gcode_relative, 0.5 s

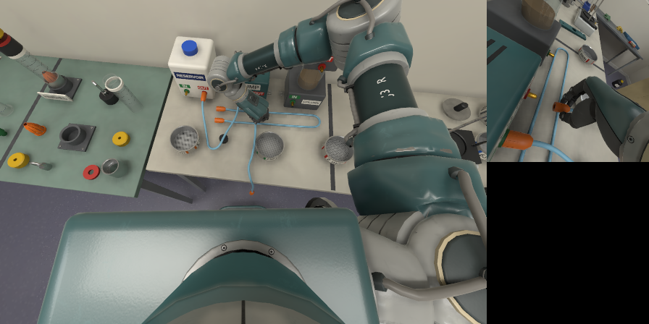R 478 -57 52, 5 0 -100, -30 -95 -1, 14, tips 14 29 125, 25 57 127, 7 59 125, -10 43 56, -22 42 51. Base. Camera 106 -3 639, 31 0 -95, -2 -100 0

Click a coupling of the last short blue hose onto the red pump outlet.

G91 G1 X8.4 Y-1.0 Z0.5 A-0.2 B-0.7 C-1.8 S0.2
M100 (thumb) 0.8 8.4 -4.4
M100 (index) -0.8 -5.2 -1.9
M100 (middle) -0.2 -4.2 -2.0
